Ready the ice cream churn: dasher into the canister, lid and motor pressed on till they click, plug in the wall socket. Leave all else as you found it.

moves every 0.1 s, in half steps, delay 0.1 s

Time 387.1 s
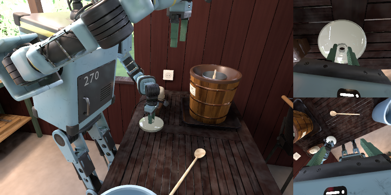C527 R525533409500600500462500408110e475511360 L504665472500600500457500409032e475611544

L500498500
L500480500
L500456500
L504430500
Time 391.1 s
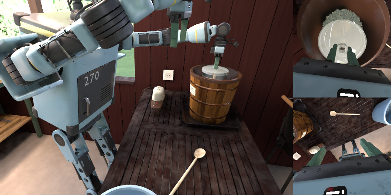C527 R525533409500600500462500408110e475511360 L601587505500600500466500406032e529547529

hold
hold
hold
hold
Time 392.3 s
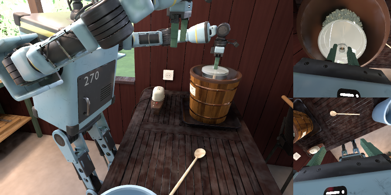C527 R525533409500600500462500408110e475511360 L601588505500600500466500406032e529548529

hold
hold
hold
hold
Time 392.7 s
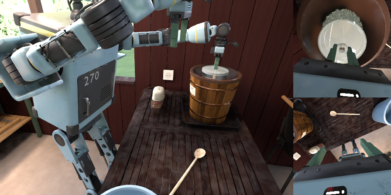C527 R525533409500600500462500408110e475511360 L601588505500600500466500406032e529548529

hold
hold
hold
hold
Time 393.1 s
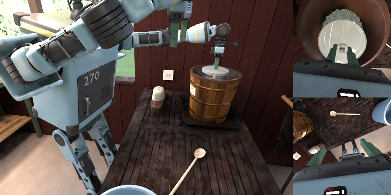C527 R525533409500600500462500408110e475511360 L601588505500600500466500406032e529548529

hold
hold
hold
hold
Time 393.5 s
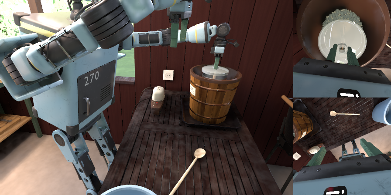C527 R525533409500600500462500408110e475511360 L601588505500600500466500406032e529548529

hold
hold
hold
hold
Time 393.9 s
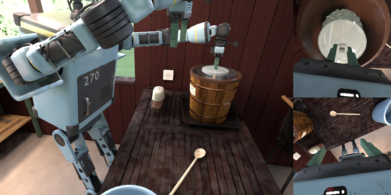C527 R525533409500600500462500408110e475511360 L601588505500600500466500406032e529548529

hold
hold
hold
hold
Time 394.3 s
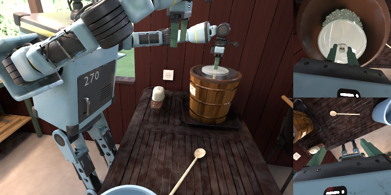C527 R525533409500600500462500408110e475511360 L601588505500600500466500406032e529548529

hold
hold
hold
hold
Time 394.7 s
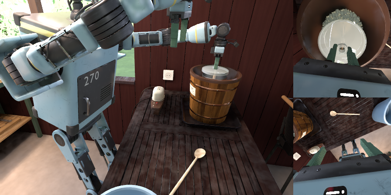C527 R525533409500600500462500408110e475511360 L601588505500600500466500406032e529548529

hold
hold
hold
hold
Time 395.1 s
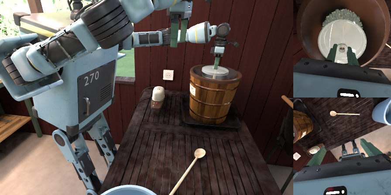C527 R525533409500600500462500408110e475511360 L601588505500600500466500406032e529548529

hold
hold
hold
hold
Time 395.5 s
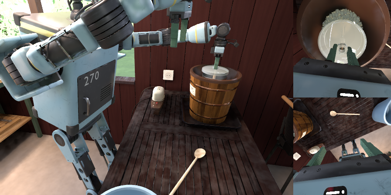C527 R525533409500600500462500408110e475511360 L601588505500600500466500406032e529548529

hold
hold
hold
hold
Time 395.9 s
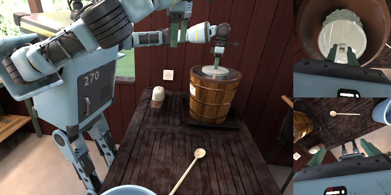C527 R525533409500600500462500408110e475511360 L601588505500600500466500406032e529548529

hold
hold
L502502497
L503506495502500501500
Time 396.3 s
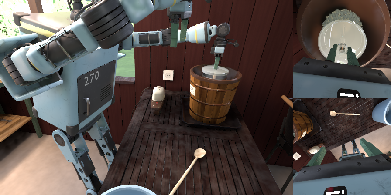C527 R525533409500600500462500408110e475511360 L601588505500600500466500406032e529548529

L502512494
L501514498
L500516500
L500516500
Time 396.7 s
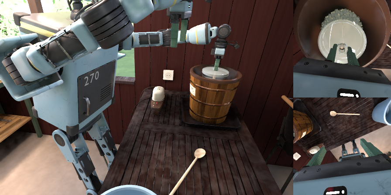C527 R525533409500600500462500408110e475511360 L601590504500600501466501406032e529548528

L500516500
L500514500
L500514500
L500514500
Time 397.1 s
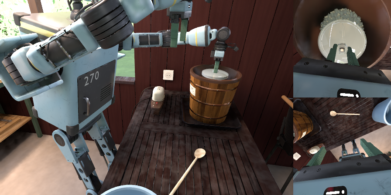C527 R525533409500600500462500408110e475511360 L601593504500600501466501406032e529550528

L500514500
L500514500
L500516500
L500522500
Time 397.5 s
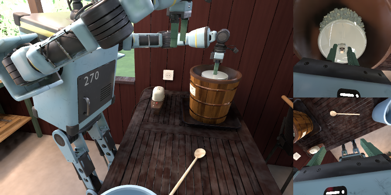C527 R525533409500600500462500408110e475511360 L601596504500600501466501406032e529551528

L500528500
L500534500
L500534500501500503500
hold
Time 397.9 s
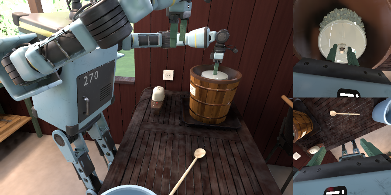C527 R524533409500600501462500408110e475512360 L601596504501600501466501406031e529551528

hold
L500524500e499502502
L500514500
L500506500
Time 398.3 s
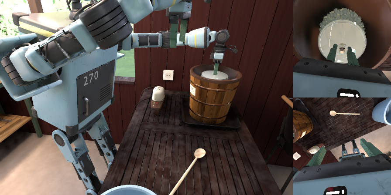C527 R525533409500600501462500408110e475512360 L601596504500600501465501406031e529551528

L500498500
L500496500
hold
hold
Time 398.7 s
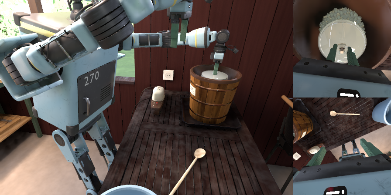C527 R525533409500600500462500408110e475511360 L601596504500600501465500406031e529551529

hold
hold
hold
hold
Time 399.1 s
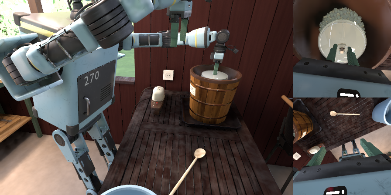C527 R525533409500600500462500408110e475511360 L601596504500600501465500406031e529551529

hold
hold
hold
hold
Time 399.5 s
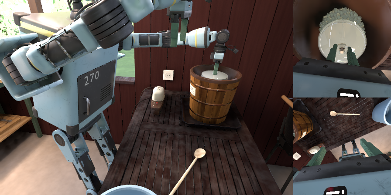C527 R525533409500600500462500408110e475511360 L601596504500600501465500406031e529551529

hold
hold
hold
hold
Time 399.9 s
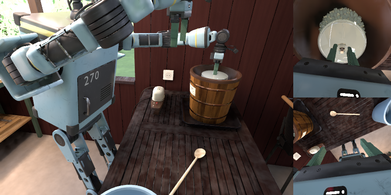C527 R525533409500600500462500408110e475511360 L601596504500600501465500406031e529551529

hold
hold
hold
hold
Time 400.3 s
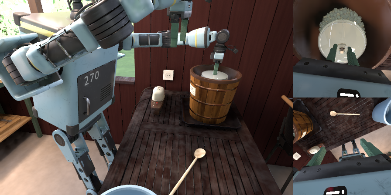C527 R525533409500600500462500408110e475511360 L601596504500600501465500406031e529551528

hold
hold
hold
hold
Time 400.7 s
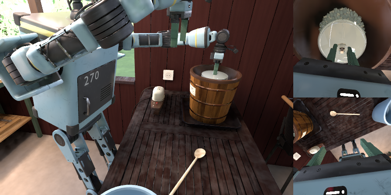C527 R525533409500600500462500408110e475511360 L601596504499600501465500406031e529551528

hold
hold
hold
hold
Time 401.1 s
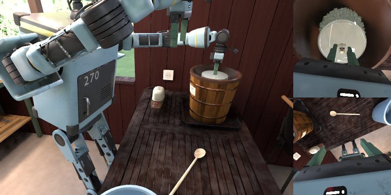C527 R525533409500600500462500408110e475511360 L601596504499600501465500406031e529551528

hold
hold
hold
hold
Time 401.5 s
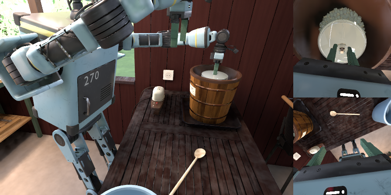C527 R525533409500600500462500408110e475511360 L601596504499600501465500406031e529551528

hold
hold
hold
hold
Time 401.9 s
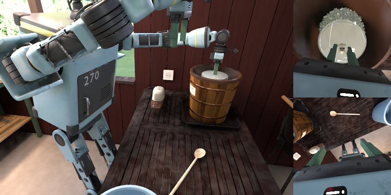C527 R525533409500600500462500408110e475511360 L601596504499600501465500406031e529551528

hold
hold
hold
hold
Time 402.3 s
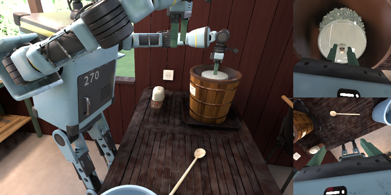C527 R525533409500600500462500408110e475511360 L601596504499600501465500406031e529551528

hold
hold
hold
hold
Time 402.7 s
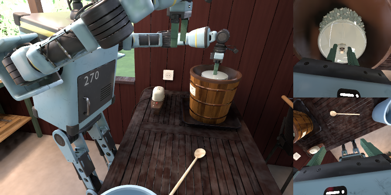C527 R525533409500600500462500408110e475511360 L601596504499600501465500406031e529551528

hold
hold
hold
hold
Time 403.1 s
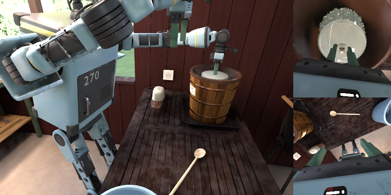C527 R525533409500600500462500408110e475511360 L601596504499600501465500406031e529551528

L500500500500500500500
hold
hold
hold
